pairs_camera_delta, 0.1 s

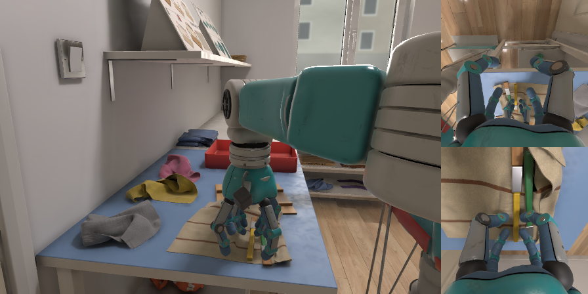R 67 174 670, -1 97 24, 58 20 -79, 29, tips 0 -21 123, 21 0 123, 0 21 123, -21 0 123. L 43 145 485, 0 97 24, -82 14 -55, 69, tips 0 42 123, 41 0 123, 0 -41 123, -41 0 123. Base. Camera 371, 0 -97 -24

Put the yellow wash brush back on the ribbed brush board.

R: position x=-1 y=+3 z=-4 rotation rx=-0.1 ry=+0.3 rz=+0.1 grip=+1 thumb thumb_x=+0 thumb_y=+0 thumb_z=+0 index index_x=+0 index_y=+0 index_z=+0 middle middle_x=+0 middle_y=+0 middle_z=+0 ring ring_x=+0 ring_y=+0 ring_z=+0 | L: position x=+0 y=+0 z=+0 grip=+1 thumb thumb_x=+0 thumb_y=+0 thumb_z=+0 index index_x=+0 index_y=+0 index_z=+0 middle middle_x=+0 middle_y=+0 middle_z=+0 ring ring_x=-1 ring_y=+0 ring_z=+0 | base forward=+0 left=+0 turn_left=+0.0
